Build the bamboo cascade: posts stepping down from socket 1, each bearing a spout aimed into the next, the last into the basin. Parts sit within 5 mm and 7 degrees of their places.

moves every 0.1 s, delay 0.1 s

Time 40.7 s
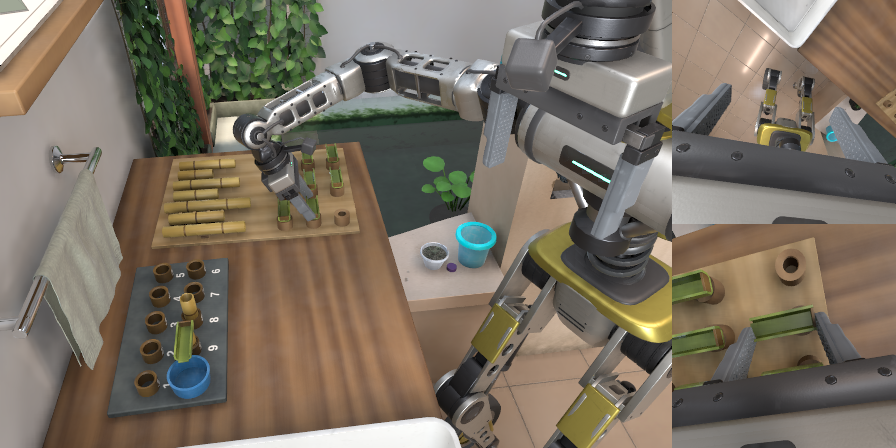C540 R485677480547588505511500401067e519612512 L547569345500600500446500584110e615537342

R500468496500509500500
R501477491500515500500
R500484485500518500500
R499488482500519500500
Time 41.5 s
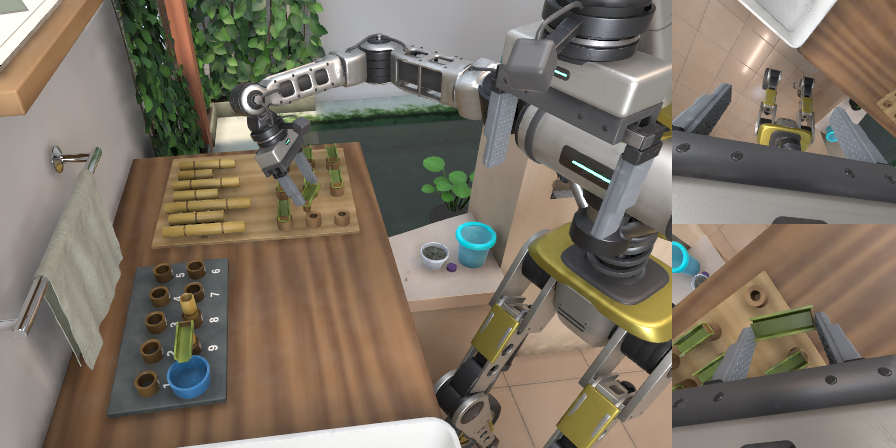C540 R484660469545588486470500405067e521609514 L547569345500600500446500584110e615537342

R494496478500519500500
R494496478500519500500
R494496478500519500500
R493497478500519500500
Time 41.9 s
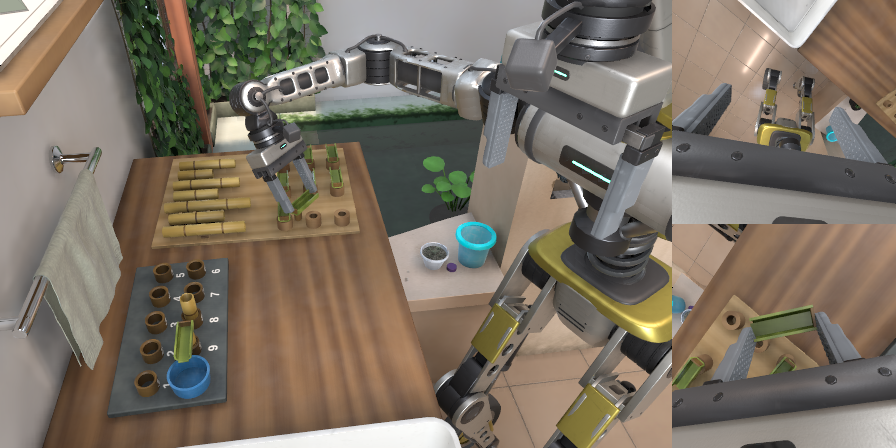C540 R482658459539588474443500418067e521609513 L547569345500600500446500584110e615537342

R492497478500519500500e498496500
R492497479500519500500
R491497479499519501500
R491498480500519500500
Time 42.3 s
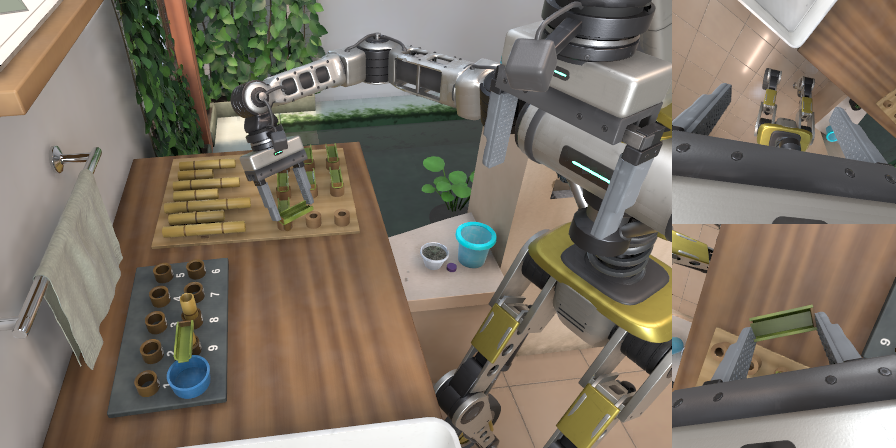C540 R479656449529588464422500438067e520608513 L547569345500600500446500584110e615537342

R490497480500519500500
R489497480500519500500
R489497480500519500500
R489497480500519501500
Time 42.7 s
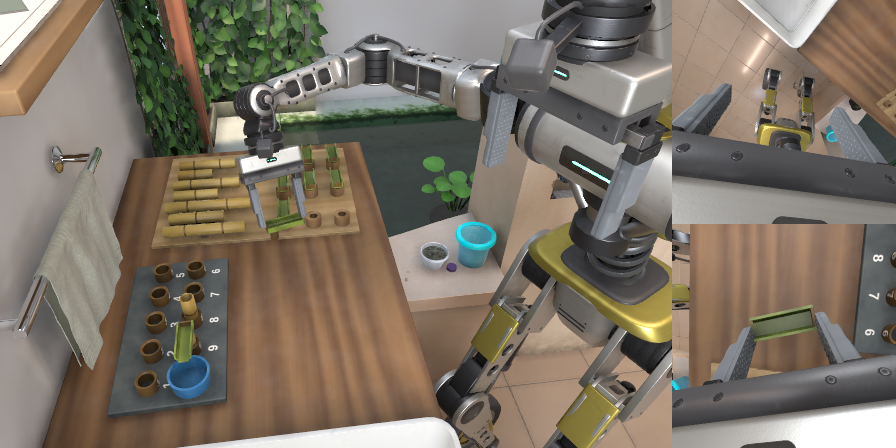C540 R474655440517588457407500463067e519608511 L547569345500600500446500584110e615537342

R489497481500519501500
R489497482500519500500
R488497482500519500500
R487497481500519500500
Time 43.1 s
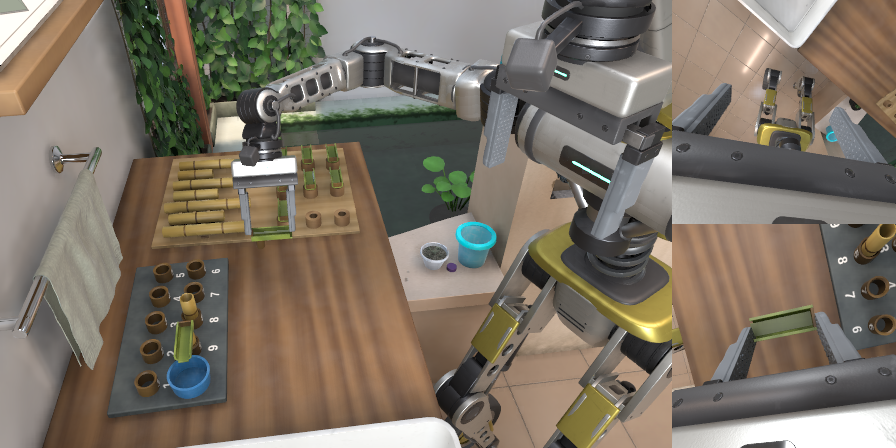C540 R469654431504589454400500492067e517608509 L547569345500600500446500584110e615537342

R487497482500520500500
R487498483500519500500
R487498484500519500500
R486497484500519500500
